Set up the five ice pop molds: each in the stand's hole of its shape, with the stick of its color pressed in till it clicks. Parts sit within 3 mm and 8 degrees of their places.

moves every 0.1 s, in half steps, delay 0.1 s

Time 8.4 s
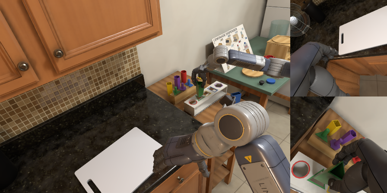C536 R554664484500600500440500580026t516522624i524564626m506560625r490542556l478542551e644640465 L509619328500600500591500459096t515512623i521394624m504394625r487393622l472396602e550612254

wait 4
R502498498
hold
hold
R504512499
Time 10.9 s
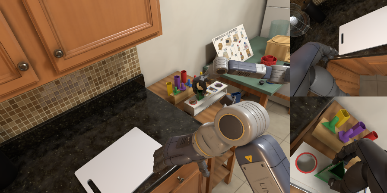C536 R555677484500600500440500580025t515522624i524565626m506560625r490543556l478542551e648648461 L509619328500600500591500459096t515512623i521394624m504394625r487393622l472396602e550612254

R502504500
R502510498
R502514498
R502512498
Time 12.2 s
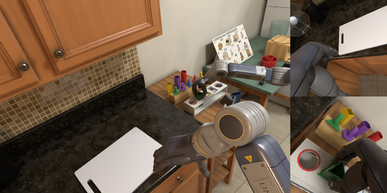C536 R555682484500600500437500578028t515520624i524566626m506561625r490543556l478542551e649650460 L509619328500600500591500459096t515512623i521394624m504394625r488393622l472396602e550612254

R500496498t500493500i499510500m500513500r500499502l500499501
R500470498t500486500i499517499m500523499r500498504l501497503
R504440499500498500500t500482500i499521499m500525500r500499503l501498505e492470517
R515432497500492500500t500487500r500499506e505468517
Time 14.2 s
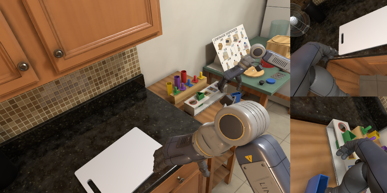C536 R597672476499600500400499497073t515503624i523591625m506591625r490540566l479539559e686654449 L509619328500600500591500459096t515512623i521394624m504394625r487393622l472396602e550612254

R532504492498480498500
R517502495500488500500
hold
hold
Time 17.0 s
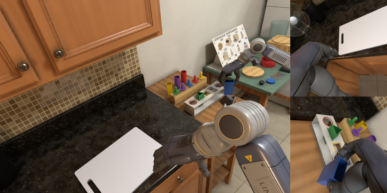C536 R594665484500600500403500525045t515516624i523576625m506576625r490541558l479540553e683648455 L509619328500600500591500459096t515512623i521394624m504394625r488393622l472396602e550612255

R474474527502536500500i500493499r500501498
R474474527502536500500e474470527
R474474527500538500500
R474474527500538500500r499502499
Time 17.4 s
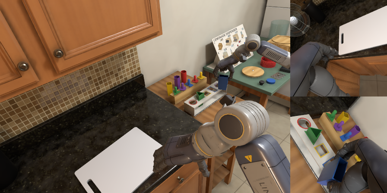C536 R589660490500600500412500547045t515516624i524576625m506576625r490542556l478541551e679644459 L509619328500600500591500459096t515512623i521394624m504394625r487393622l472396602e550612255

R472476527502536500500
R472482527502536500500
R474500525500534500500
R479516522500530500500
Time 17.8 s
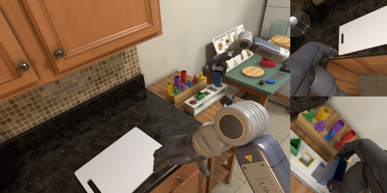C536 R582656496501600500428500570045t515516624i524576625m506576625r490543556l478541551e671638464 L509619328500600500591500459096t515512623i521394624m504394625r487393622l472396602e550612255

R489534514502520500500e486508499
R497544505502510500500e499516494
R500530500
hold
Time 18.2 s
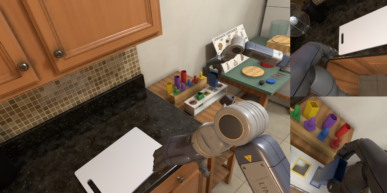C536 R579662500501600500440500580045t515516624i524576625m506576625r490543556l478541551e667640464 L509619328500600500591500459096t515512623i521394624m504394625r487393622l472396602e550612254

hold
hold
R502514498498500502500
R502532498497500504500
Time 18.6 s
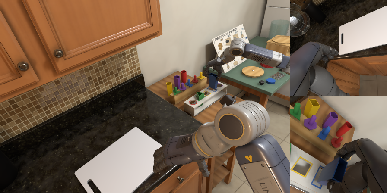C536 R579664500500600500441500580045t515516624i524576625m506576625r490543556l478541551e667640464 L509619328500600500591500459096t515512623i521394624m504394625r487393622l472396602e550612254

R502546500497500504500
R500554498
R502556498
R502548498e505520487
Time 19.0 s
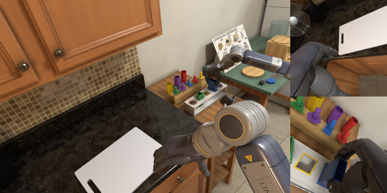C536 R579676500499600498441501580045t515516624i524576625m506576625r490543556l478541551e668648460 L509619328500600500591500459096t515512623i521394624m504394625r487393622l472396602e550612254

R500528498
hold
hold
R502498498
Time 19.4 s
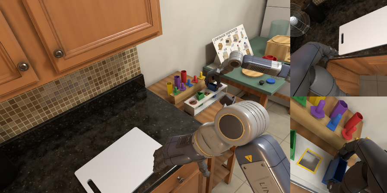C536 R579680500499600498441501580045t515516624i524576625m506576625r490543556l478541551e669649459 L509619328500600500591500459096t515512623i521394624m504394625r487393622l472396602e550612254

Rt501510499i499495499m500495499
R502504498t500503500i500498500m500498500
R502510498t500499500i500501500m500501500
R502508498t500498500i500502500m500502500
Rt500497500i500504500m500504500
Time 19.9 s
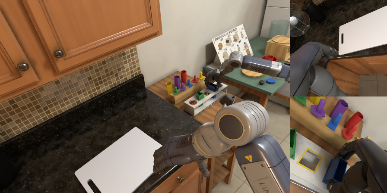C536 R579681500499600498441501580047t515514625i524577625m506577626r490543556l478541551e669650458 L509619328500600500591500459096t515512623i521394624m504394625r487393622l472396602e550612254

Rt500496500i500505500m500504500
R500494500t500493500i500508500m500508500r500498504l500500503
R500468500t500495500r500499503l500499503
R500442502r500498507l501498506
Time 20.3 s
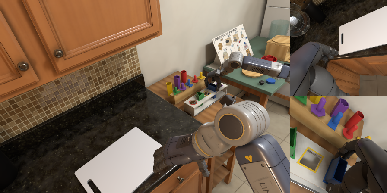C536 R579682500499600498441501580057t515510624i524582625m506582625r490543556l478541552e669650458 L509619328500600500591500459096t515512623i521394624m504394625r487393622l472396602e550612254

R488438520500504500500r500499504
R473450541500508498500r500500504l500500503e459454530
R458470567502514498500r500500502l500500502e441452531
R448484583502518498500r500500502l500500502e423456525
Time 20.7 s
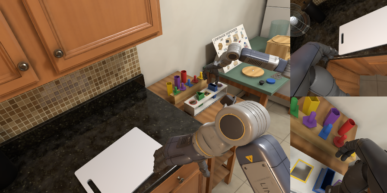C536 R576670505499600498443501582064t515507624i524586625m506586625r490541563l479540557e664643463 L509619328500600500591500459096t515512623i521394624m504394625r487393622l472396602e550612254

R445494589502520500500r500500502e413460517
R448496585502518500500r500500502e411460508
R459498571502516498500r500499501e418464501
R469498551504512499500r500499501e435472497
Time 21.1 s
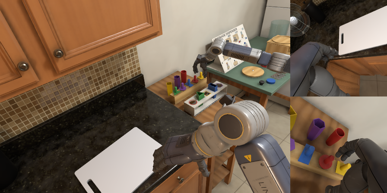C536 R563668523500600499455501589064t515507624i524586625m506586625r490541565l478539559e646633467 L509619328500600500591500459096t515512623i521394624m504394625r487393622l472396602e550612254

R484498527504506501500
hold
hold
hold
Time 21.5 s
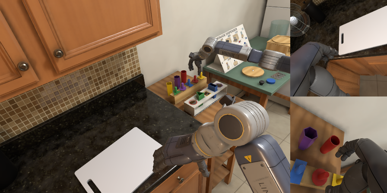C536 R559668531500600500460500591064t515507624i524586625m506586625r490540566l478539559e637629467 L509619328500600500591500459096t515512623i521394624m504394625r487393622l472396602e550612254

B501500500
B507496500
B519490499
B531484498
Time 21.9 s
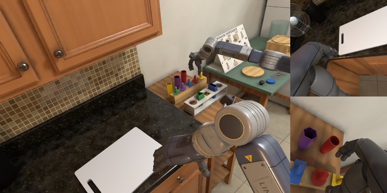C536 R558667532500600501460499591064t515507624i524586625m506586625r490540566l478539559e635629470 L508618329500600500591500459096t515512623i521394624m504394625r487393622l472396602e548612258

B539479498
B542477498
B540479498
B532484498
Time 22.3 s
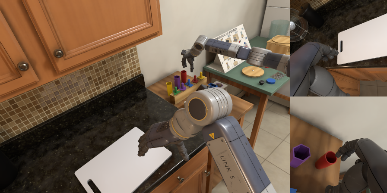C536 R548669546500600500460500592064t515507624i524586625m506586625r490540566l478539559e626629482 L497619344500600500591500458096t515512623i521394624m504394625r487393622l472396602e538612270

B520490499
B507496500
hold
hold
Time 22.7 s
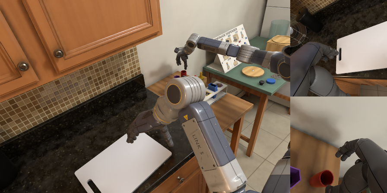C536 R542669556500600500460500592064t515507624i524586625m506586625r490540566l478539559e621630491 L490619354500600500591499458096t515512623i521394624m504394625r487393622l472396602e532612279

hold
hold
hold
hold
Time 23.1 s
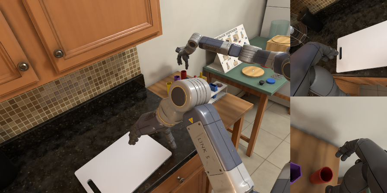C536 R543668555500600500460500592064t515507624i524586625m506586625r490540566l478539559e621629490 L491619352500600500591500458096t515512623i521394624m504394625r487393622l472396602e532612279

hold
hold
hold
R505520497t500505500i500495500m500495500
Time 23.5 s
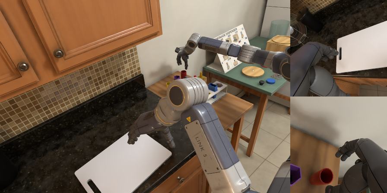C536 R543668555500600500460500592064t515507624i524586625m506586625r490540566l478539559e621629490 L491619352500600500591500458096t515512623i521394624m504394625r487393622l472396602e532612279

R507544495
R507556495i500495500m500495500
R505554497t500504500i500495500m500495500
R503542496t500504500i500495500m500495500
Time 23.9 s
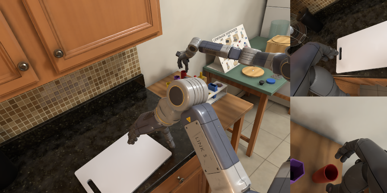C536 R544678554500600500460500592055t515511624i524581625m506581625r490540566l478539559e622635489 L491619353500600500591500458096t515512623i521394624m504394625r487393622l472396602e532612279

R503528496t500504500i500495500m500495500
R503514496t500504500i500495500m500495500
R502504498t500504500i500495500m500495500
Rt500504500i500495500m500495500
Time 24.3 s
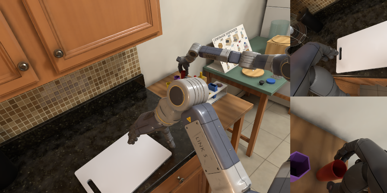C536 R544683554500600500460500592045t515516624i524576625m506576625r490540566l478539559e622637488 L491619353500600500591500458096t515512623i521394624m504394625r487393622l472396602e532612279

Rt500504500i500495500m500495500
Rt500504500i500495500m500495500
Rt500505500i500495500m500495500
Rt499500500i500500499m500495500
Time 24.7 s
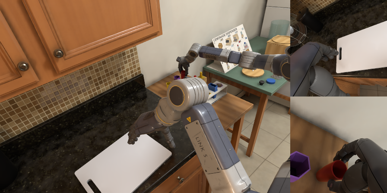C536 R544683554500600500460500592035t515519625i524570626m506569626r490540566l478539559e622637488 L491619353500600500591500458096t515512623i521394624m504394625r487393622l472396602e532612279

Rt500504499i500498499m500498499
Rt501510498i499496499m500497498r500500498l501500499
R502492498t501516497i499493499m500496498r500500497l501500497
R500466498m500494498
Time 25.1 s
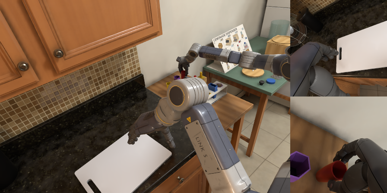C536 R544683554500600500460500592034t515519624i524569625m506568625r490540566l478539559e622637488 L491619353500600500591500458096t515512623i521394624m504394625r487393622l472396602e532612279

R501436494i499492499r500500497e500468510
R502412482r500500497l501500498e503462513
R503404468l501500498e508464512
R501412445r500500497l500500498e512472509
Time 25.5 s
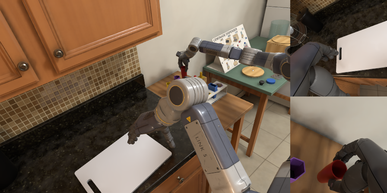C536 R544669552500600500460500592033t515521624i524569626m506568625r490540561l479540556e624630491 L491619353500600500591500458096t515512623i521394624m504394625r487393622l472396602e532612279

R503426427l500500498e515480507
R502444413e516492503
R502462402498498500500r500501497l500501498e514502501
R501478396e508506500
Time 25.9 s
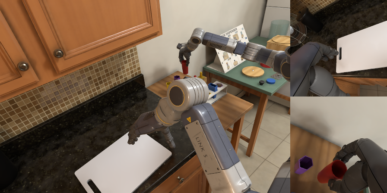C536 R544654535500600501460499592033t515521624i524569626m506568625r490540559l479540553e628628492 L491619353500600500591500458096t515512623i521394624m504394625r487393622l472396602e532612279

R502490394e502510498
R502500392e495512497
R500504392i499492498r500501499l500501499e491514496
R500506392498498500500e483514494
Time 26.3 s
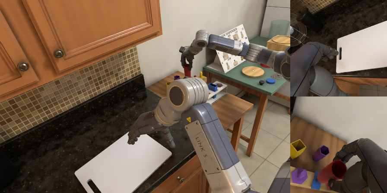C536 R544652513500600501460499592033t515521624i524569626m506568625r490541557l478541552e629631491 L491619353500600500591500458096t515512623i521394624m504394625r487393622l472396602e532612279

R500508392e477514493
R502510392t502514498r499502499e469512492
R502512394e465508493
R500518402e468490497
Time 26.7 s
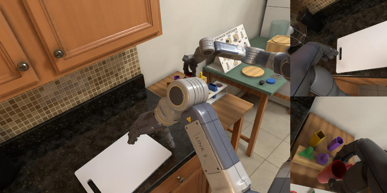C536 R544654490500600500459499591033t515520624i524569626m506568625r490542556l478542551e623633490 L491619353500600500591500458096t515512623i521394624m504394625r488393622l472396602e532612279

R499528414e473468503
R502538443500498500500e487482501
R504542472e496508497
R502526490
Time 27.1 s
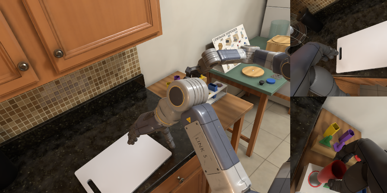C536 R544661474500600501458499591033t516520625i524569626m506568625r490543556l478542551e620631490 L491619352500600500591500458096t515512623i521394624m504394625r487393622l472396602e532612279

R502508498498500500500
hold
hold
R503504505497500505500
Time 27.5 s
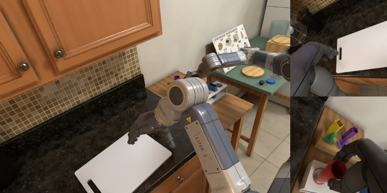C536 R544664474500600500458500591033t516520625i524569626m506568625r490543556l478542551e620632490 L491619353500600500591500458096t515512623i521394624m504394625r487393622l472396602e532612279

R503512507494500511500
R503526505
R504536503
R502544500
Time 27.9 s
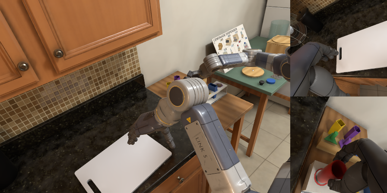C536 R544668474495600497458501591033t516520625i524569626m506568625r490543556l478542551e625636489 L491619353500600500591500458096t515512623i521394624m504394625r487393622l472396602e532612279

R500546500e511520494
R502546498e509518494
R504540499e511516496
R502524498
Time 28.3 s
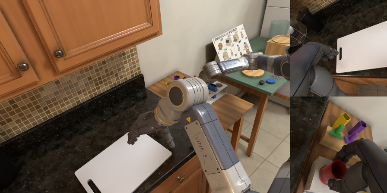C536 R544677474495600497458501591033t516520625i524569626m506568625r490543556l478542551e627640488 L491619353500600500591500458096t515512623i521394624m504394625r487393622l472396602e532612279

hold
hold
hold
R502504500t500507499i499496499m500497499
R504510501t499500500i500499500m500499500
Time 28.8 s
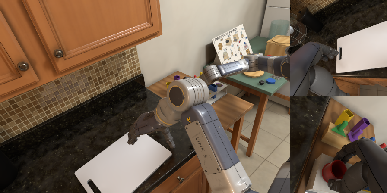C536 R544680474495600497458501591033t516520625i524569626m506568625r490543556l478542551e627641488 L491619353500600500591500458096t515512623i521394624m504394625r487393622l472396602e532612279

Rt500499500i500502500m500502500
Rt500498500i500503500m500503500
Rt501497500i500504500m500504500
R500496498t500493500i500509500m500509500r500499502l500499501
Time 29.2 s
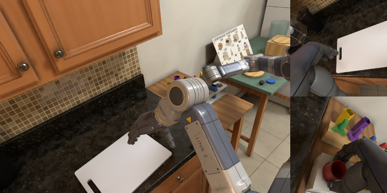C536 R544681475495600497458501591037t515518625i524571626m506570625r490543556l478542551e628642487 L491619353500600500591500458096t515512623i521394624m504394625r487393622l472396602e532612279

R500468500t500491500i500512500m500513500r501497503l500500503
R499438504t500494500r500499505l500499503
R492428517500504500500m500506500r500499503l501498506e479462512
R481434535500508500500r500501505e471456510
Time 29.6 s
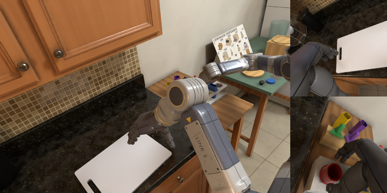C536 R544673475495600497459501591058t515510625i524583626m506583625r490541560l478541554e625637489 L491619353500600500591500458096t515512623i521394624m504394625r487393622l472396602e532612279

R463454560500514498500r500499505l500500503e466464505
R450476582501518496500r500499505l500500502e459472500
R447496589501520496500e456478495
R446508591502520498500e451486490
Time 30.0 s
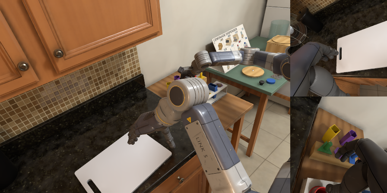C536 R536665487497600498468501595059t516510625i524584626m507583625r490540565l478540558e619631490 L491619352500600500591500458096t515512623i521394624m504394625r487393622l472396602e532612279

R446514591502520498500l501500501e448486487
R447518589502520498500e442486482
R447520587504520499500e434484476
R452522582504520499500e429486469
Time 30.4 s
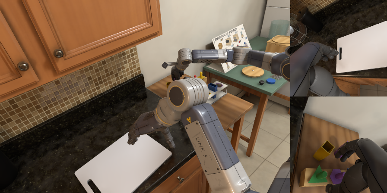C536 R522668509499600498484502599059t516510625i524584626m507583625r490540566l479539559e604627485 L491619353500600500591500458096t515512623i521394624m504394625r487393622l472396602e532612279

R464526564502514498500e439490469
R477528542502510500500
R492518521
R501506506
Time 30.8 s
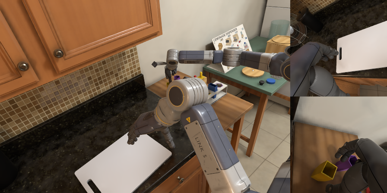C536 R515673521500600499494501600059t516510625i524584626m507583625r490540566l479539559e595625480 L491619353500600500591500458096t515512623i521394624m504394625r487393622l472396602e532612279

hold
R502500498502500500500
R502502498t499503500i500497500m500496500
R502514498i500496500m500495500
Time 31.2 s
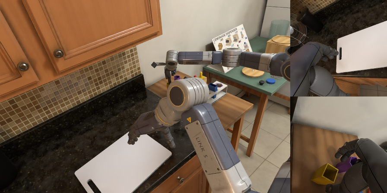C536 R515674522500600500494500600059t516510625i524584626m507583625r490540566l479539559e595626480 L491619352500600500591500458096t515512623i521394624m504394625r488393622l472396602e532612279

R502528500t500503500i500495500m500495500
R502536500502500500500t500504500i500495500m500495500
R504534501i500494500m500495500
R504528499t500504500i500494500m500495500
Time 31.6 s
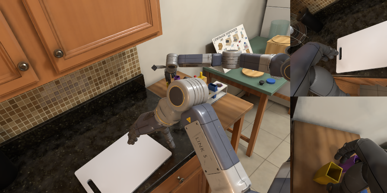C536 R515680522500600501494499600049t515514625i524578626m506577625r490540566l479539559e595629479 L491619353500600500591500458096t515512623i521394624m504394625r487393622l472396602e532612279

R502518498t500504500i500494500m500495500
R502510498t500504500i500493500m500495500
Rt500505500i500493500m500495500
Rt500506500i500493500m500495500
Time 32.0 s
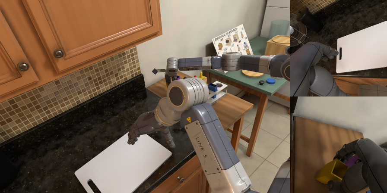C536 R515684522500600501494499600037t515518625i524570626m506571625r490540566l479539559e595631479 L491619353500600500591500458096t515512623i521394624m504394625r487393622l472396602e532612279

Rt500506500i500493500m500495500
Rt500501500i499498500m500494500
Rt500505499i499496499m500498499
Rt501511497i499495498m500498498r500500498l500500499
